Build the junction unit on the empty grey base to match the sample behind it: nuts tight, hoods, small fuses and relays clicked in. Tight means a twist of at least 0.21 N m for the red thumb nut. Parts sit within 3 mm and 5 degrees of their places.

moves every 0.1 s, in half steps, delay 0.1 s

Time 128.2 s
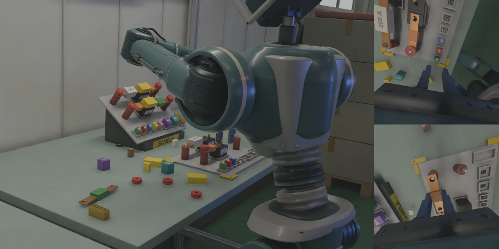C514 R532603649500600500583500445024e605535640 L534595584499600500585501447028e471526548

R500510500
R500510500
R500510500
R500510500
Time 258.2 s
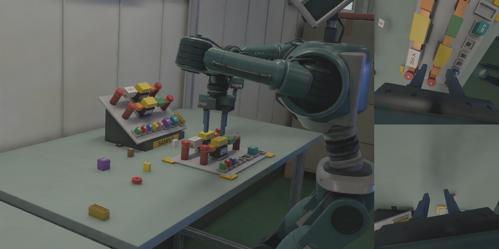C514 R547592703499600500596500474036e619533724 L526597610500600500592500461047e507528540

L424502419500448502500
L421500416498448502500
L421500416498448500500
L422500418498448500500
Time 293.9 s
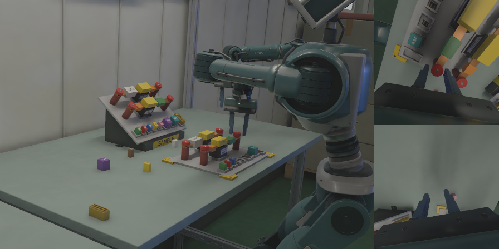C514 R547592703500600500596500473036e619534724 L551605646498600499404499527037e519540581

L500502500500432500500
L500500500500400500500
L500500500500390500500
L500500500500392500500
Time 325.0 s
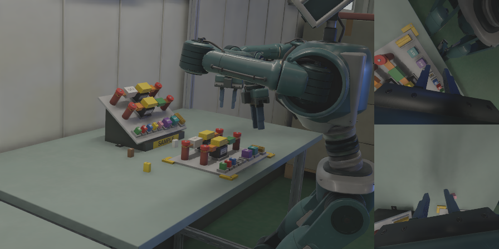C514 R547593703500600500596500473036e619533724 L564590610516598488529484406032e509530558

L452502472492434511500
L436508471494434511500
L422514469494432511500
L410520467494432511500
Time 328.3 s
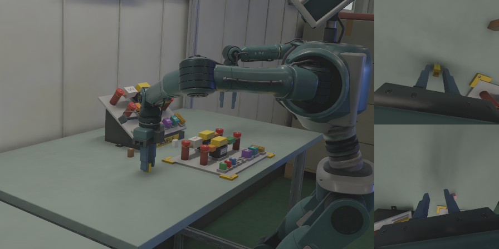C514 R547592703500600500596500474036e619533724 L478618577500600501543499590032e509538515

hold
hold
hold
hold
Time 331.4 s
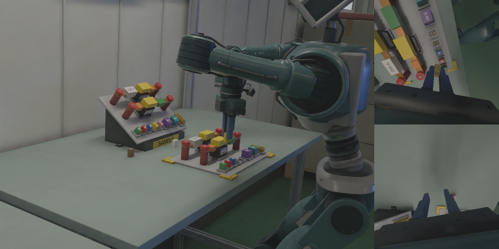C514 R547592703500600500596500474036e619533724 L539596595499600500531500405013e507527531

L525530522500568500500e495514542
L523532522500568500500
L523530520500566500500
L521530520500562500500
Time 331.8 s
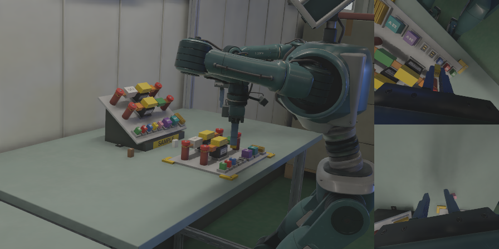C514 R547593703500600500596500474036e619533724 L544602599499600499487499401013e506529538

L517530517500552500500
L512530512500538500500
L507528507500522500500
L504526503
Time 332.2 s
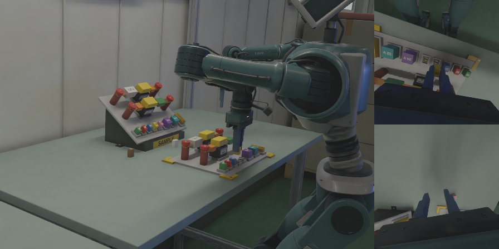C514 R547592703500600500596500474036e619533724 L548610603499600499449499414013e506535546

L502516500502502498500
L500506500
L498500500500500500500
hold
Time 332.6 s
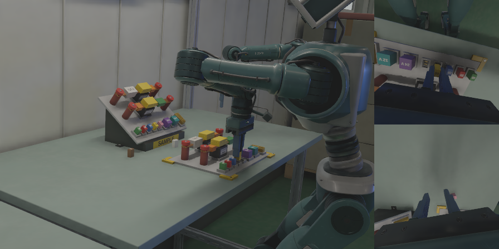C514 R547592703500600500596500474036e619533724 L548612603500600500447500415013e506536546

L500500500
hold
hold
L500504500
L500510498498500500500
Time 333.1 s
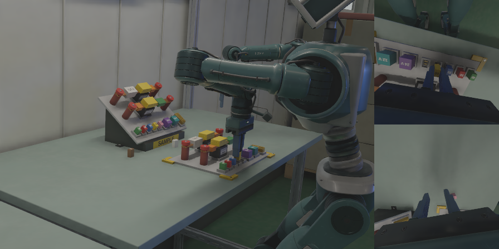C514 R547592703500600500596500474036e619533724 L548613603500600500447499415013e506536546

L500512498
L500512500
L500512500
L500512500
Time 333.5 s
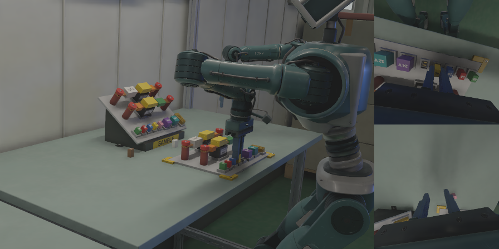C514 R547592703500600500596500474036e619533724 L548615603500600499447499415013e506538547

L500514500
L502518500
L502522500
L502524498
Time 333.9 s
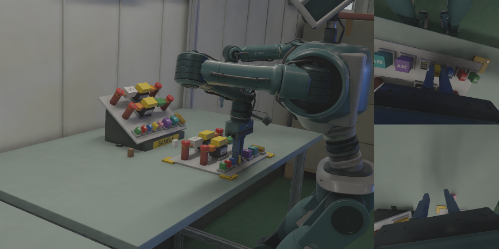C514 R547592703499600500596501474036e619533724 L548616603499600499447498415013e506539547

L500514500
L500508498
L500504500
L500500500
L502498500
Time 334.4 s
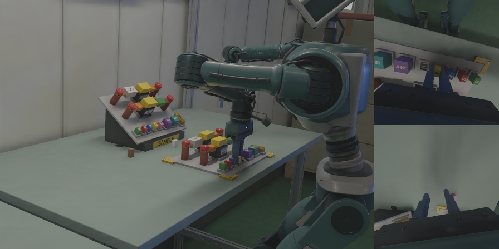C514 R547593703500600500596500474036e619533724 L548617603500600499447499415013e506539547

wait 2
R503506492 L500498500500500500510
R507514481500498500500 L500498500500500500509
R514526464500496500500
R521538449500494500500
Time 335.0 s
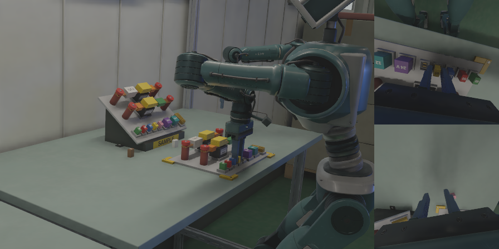C514 R548594700499600500597501474036e619534724 L548616603499600499447499415022e506539547

R527548435500494500500
R528554428498494500500 L500498498
R525550435498494500500 L500488498
R521544449500494500500 L496472497500498500500
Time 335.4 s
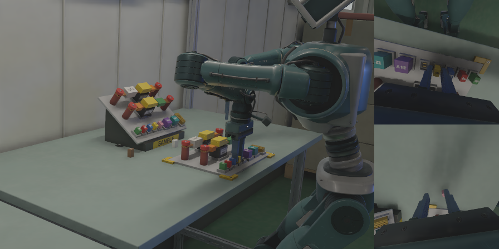C514 R553603688500600500598500478036e617536724 L548616603500600499447499415022e506538547

R513534470 L486448488500492500500
R504526487 L474428475500482500500
R501514496 L456424456500470500500e507446420
L443430442498460500500
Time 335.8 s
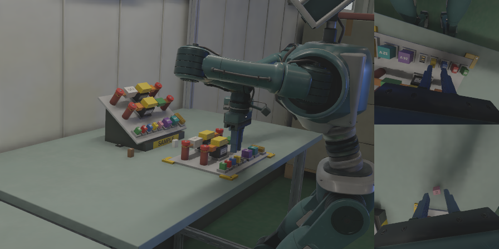C514 R556612681500600500598500481036e614538724 L544603599500600499455499410022e506529535

L435434437498456500500
L433434436500454502500
L434434434500452502500
L436434435498454500500
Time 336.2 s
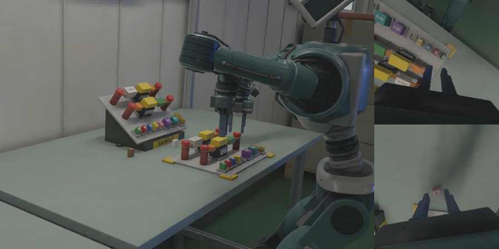C514 R556612681500600500598500481036e614538724 L532591587500600499483499401022e510524518

L437438439498458500500
L444446446498462500500
L460460461498472502500e525490461
L476476476500482502500e518488479
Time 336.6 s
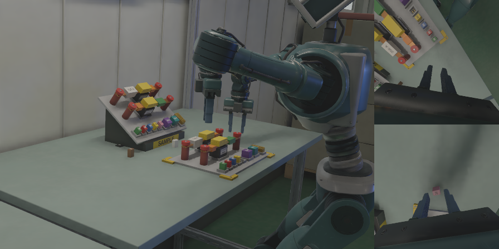C514 R556612681500600500598500481036e614538724 L518576573501600499517499402022e519521499

L487490490e508494491
hold
L500500500498500500500
L500500500
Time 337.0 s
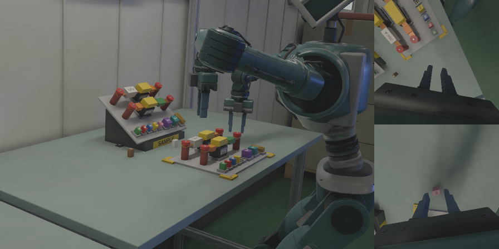C514 R556612681500600500598500481036e614537724 L516574571500600499522499403022e520520498

hold
hold
R500506500
R500512500
R500522500
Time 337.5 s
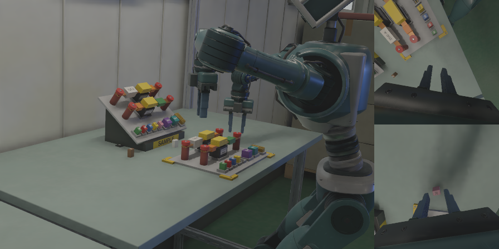C514 R556613681500600500598500481036e613538724 L516574571500600499523499403022e520520498

R500528500
R500524500498502502500
R498516500
R500508500
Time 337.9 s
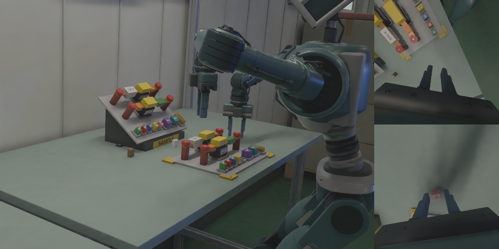C514 R556618681499600499598501480036e613539724 L516574571500600499523499403022e520520498

hold
hold
R500500500500500500464
hold
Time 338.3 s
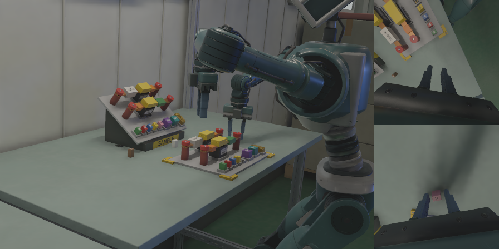C514 R556618681499600499598501480036e613540724 L516574571500600499523499403022e520520498

hold
hold
hold
hold
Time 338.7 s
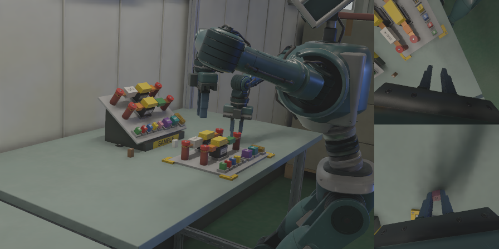C514 R556618681499600499598501480019e613540724 L516574571500600499523499403022e520520498

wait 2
R500488500
R500474498e502488498
R500452490500502500500e500480498
R502434478500506498500
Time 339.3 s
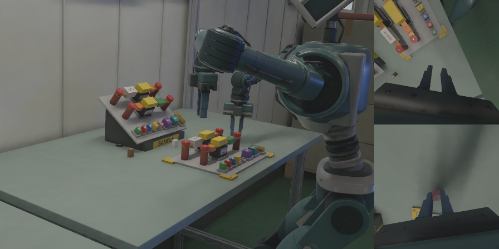C514 R556614680499600499598501479019e613538724 L516574571500600499523499403022e520520498

R503432454500512498500
R505444430500516498500
R509460410500520500500
R510472402500522500500e417470476
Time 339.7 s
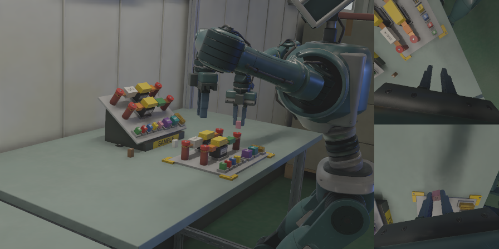C514 R557600666500600500595500468019e605532722 L516574571500600499523499403022e520520498

R511478398500524500500e404466466
R509480396500524500500e396468455
R507484394498522500500e394474442
R503492395498520500500e394480432
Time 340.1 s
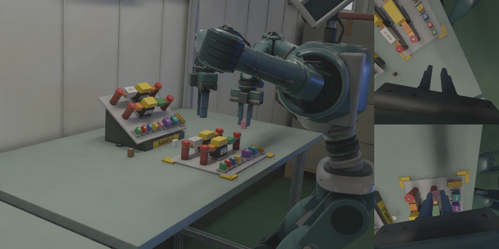C514 R558596647500600501589501455019e588527716 L516574571500600499523499403022e520520498

R495504396498516500500e394490418
R487518396498510500500e399502411
R480530401498506500500e411514410
R478538411
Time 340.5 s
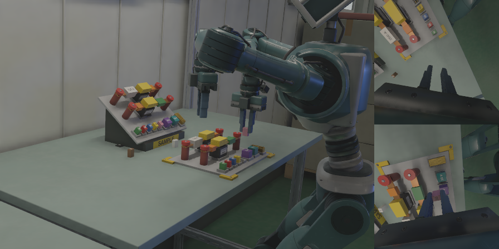C514 R556598624500600500584500446019e566524699 L516574571500600498523498403022e520520498

R482550434
R487558455
R492548476
R497532493
